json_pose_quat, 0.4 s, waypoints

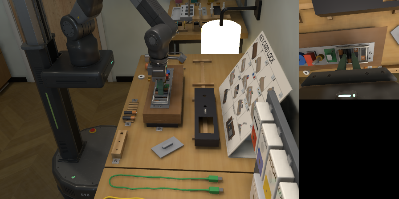R 461 -286 91, 0 0 -100, 0 -100 0, 16. Camera 584 -1263 721, -14 81 -56, 99 12 -8
{"arm": {"position": [0.461, -0.286, 0.091], "rotation": [0.001, -1.000, -0.002, 0.002], "gripper": 0.016}}

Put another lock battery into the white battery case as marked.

{"arm": {"position": [0.456, -0.287, 0.104], "rotation": [0.002, -1.000, -0.002, -0.002], "gripper": 0.028}}
